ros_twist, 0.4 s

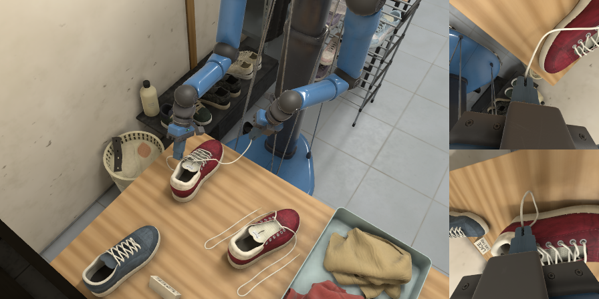R 575 -133 908, 48 13 -87, -88 7 -47, 3. L 358 47 921, 20 -43 -88, 47 -75 47, 3. Base. Camera 1162 424 2039, -50 -31 -81, -55 84 2

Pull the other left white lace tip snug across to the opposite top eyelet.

right_twist: {linear: {x: 0.003, y: 0.007, z: -0.007}, angular: {x: 0.26, y: 0.00, z: 0.15}}
right_gripper: {position: 0.000}
left_twist: {linear: {x: 0.000, y: 0.000, z: 0.000}, angular: {x: 0.00, y: 0.00, z: 0.00}}
left_gripper: {position: 0.000}
cmd_vel: {linear: {x: 0.000, y: 0.000}, angular: {z: 0.000}}
